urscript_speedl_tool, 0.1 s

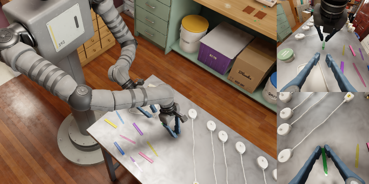R 181 1044 529, 29 93 -24, -64 0 -77, 11. L 68 1015 624, 65 54 -54, -64 0 -77, 22. Camera 1072, 0 80 59, 100 0 0

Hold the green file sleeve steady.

speedl(in_tool([0.000, 0.000, 0.000, 0.00, 0.00, 0.00]), a=5) # right
rq_move(238) # right
speedl(in_tool([0.000, 0.000, 0.000, 0.00, 0.00, 0.00]), a=5) # left
rq_move(210) # left
